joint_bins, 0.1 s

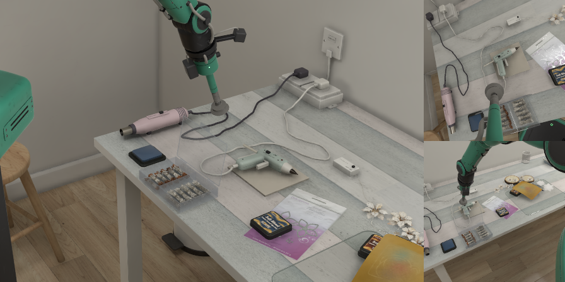R joints 32 60 15 62 -1 21 -151, 600 -343 941, 31 -20 -93, -85 -51 -17, 40. Torso joints 878. Camera -827 -543 1702, 85 13 -51, 17 -99 3

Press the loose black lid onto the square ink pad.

128 126 128 129 128 129 128 255 121
